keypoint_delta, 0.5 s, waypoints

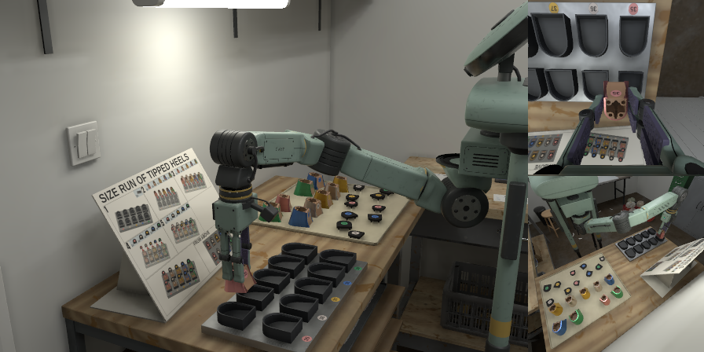R -60 479 970, 1 100 1, -44 1 -90, 37. Base. Camera 1451, -1 29 96, 100 2 0

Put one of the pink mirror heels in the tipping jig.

R491514469495500488504499508
